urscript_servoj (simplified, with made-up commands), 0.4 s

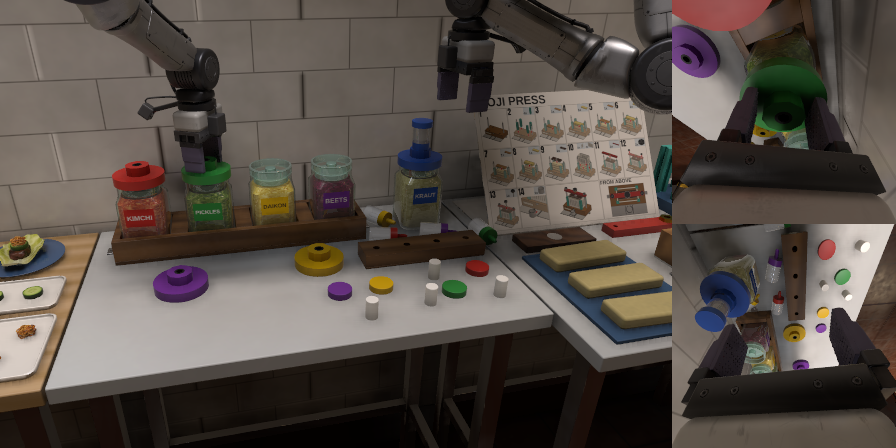R joints -28 -1 -38 137 -18 -114 -53, 160 -60 299, -1 1 -100, -98 17 1, 94. L joints 40 57 -83 94 58 -58 -91, 399 359 176, 0 0 -100, 70 -71 0, 55. Torso joints 653. Base. Camera -581 598 515, 79 -43 -44, -47 -88 0
right: servoj([-0.4815, -0.0167, -0.6636, 2.3892, -0.3225, -1.9888, -0.9304])
right: rq_move(0)
left: servoj([0.6994, 0.9900, -1.4515, 1.6380, 1.0069, -1.0104, -1.5807])
left: rq_move(106)
set_torso([0.653])
set_base([0.000, 0.000, 0.0000])

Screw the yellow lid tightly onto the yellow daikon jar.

right: servoj([-0.4824, -0.0158, -0.6632, 2.3902, -0.3223, -1.9888, -0.9305])
left: servoj([0.7052, 1.0384, -1.4339, 1.7551, 0.9920, -1.0651, -1.4754])
set_base([0.000, 0.000, 0.0002])
